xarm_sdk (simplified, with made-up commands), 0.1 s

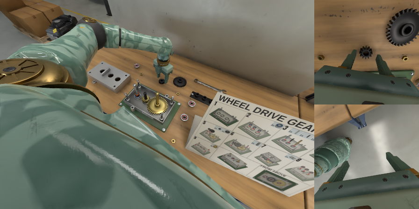R 120 -526 129, 0 -1 -100, 1 -100 1, 110. L 494 325 38, 0 0 -100, -13 -99 0, 58. Base. Head 40 60. Camera 107 43 537, 38 32 -87, 64 -77 0
right.set_servo_cartesian([120.0, -526.5, 129.5, 179.6, 0.1, 0.4])
right.set_gripper_position(850)
left.set_servo_cartesian([493.8, 325.4, 37.8, -179.9, -0.1, -7.5])
left.set_gripper_position(447)
base.move(0.0, 0.0, 0.0)
head.move(40.0, 60.1)

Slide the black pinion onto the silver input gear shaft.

right.set_servo_cartesian([120.0, -526.7, 129.5, 179.6, 0.1, 0.4])
left.set_servo_cartesian([494.5, 327.1, 22.5, -179.8, -0.2, -7.6])
